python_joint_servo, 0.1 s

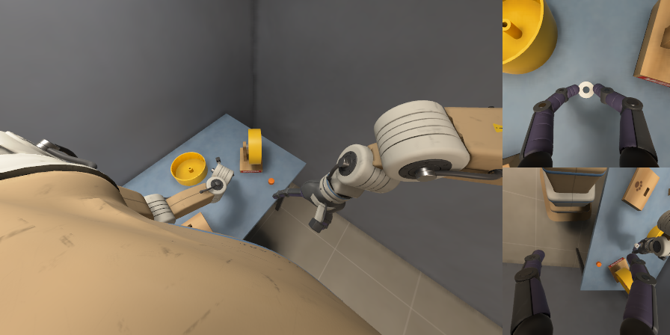R joints 98 4 -102 112 -64 3 112, 272 -15 345, -6 21 -98, 7 98 20, 126, tips 0 -74 146, 0 74 147. L joints 4 10 -26 70 32 -57 135, 380 356 54, 32 36 -88, 74 -67 0, 20, tips 0 18 146, 0 -18 146. Torso joints 742. Base. Camera 77 33 798, 48 25 -84, 46 -89 0
right.servo_j([1.713, 0.065, -1.786, 1.949, -1.113, 0.048, 1.947])
right.gripper.move(0.126)
right.move_thumb(0.000, -0.074, 0.146)
right.move_index(0.000, 0.074, 0.147)
left.servo_j([0.076, 0.170, -0.449, 1.218, 0.562, -0.995, 2.355])
left.gripper.move(0.020)
left.move_thumb(0.000, 0.018, 0.146)
left.move_index(0.000, -0.018, 0.146)
torso.move(0.742)
base.move(0.000, 0.000, 0.000)

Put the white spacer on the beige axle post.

right.servo_j([1.712, 0.065, -1.786, 1.950, -1.113, 0.046, 1.948])
left.servo_j([-0.021, 0.236, -0.417, 1.349, 0.655, -1.088, 2.401])
left.gripper.move(0.005)
left.move_thumb(0.000, 0.009, 0.142)
left.move_index(0.000, -0.004, 0.142)
